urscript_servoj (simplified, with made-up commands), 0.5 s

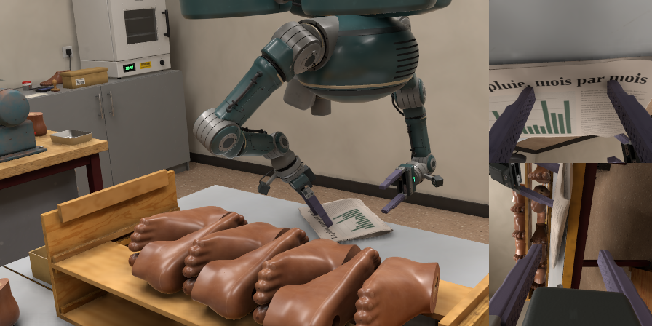R joints 10 44 -118 41 21 86 82, 20 -170 14, 0 99 -17, 0 -17 -98, 62. L joints 35 43 -99 119 51 -52 -46, 80 43 20, -28 -41 -87, 82 -57 0, 80. Torso joints 618. Camera -797 1253 585, 66 -70 -27, -74 -67 -7
right: servoj([0.1770, 0.7633, -2.0595, 0.7145, 0.3703, 1.5029, 1.4292])
right: rq_move(57)
left: servoj([0.6034, 0.7511, -1.7225, 2.0834, 0.8965, -0.9032, -0.8029])
left: rq_move(0)
set_torso([0.618])

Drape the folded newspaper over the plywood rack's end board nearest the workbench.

right: servoj([0.1767, 0.7652, -2.0594, 0.7170, 0.3705, 1.5023, 1.4281])
left: servoj([0.1491, 0.7825, -1.5754, 2.2174, 0.2177, -0.9198, -0.1396])
